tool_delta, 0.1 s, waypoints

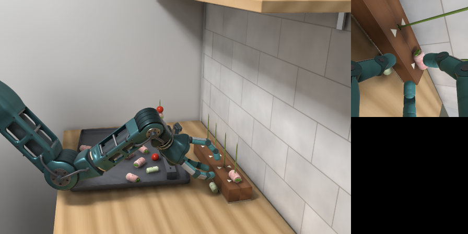R 105 506 961, 85 51 8, 40 -55 -73, 45, tips 0 -31 153, 26 15 153, -27 15 153. Base. Camera 587, 0 35 94, 100 -1 0

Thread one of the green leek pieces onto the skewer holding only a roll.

R500502501503489521499t500500500i500500500m500500500 B500500500
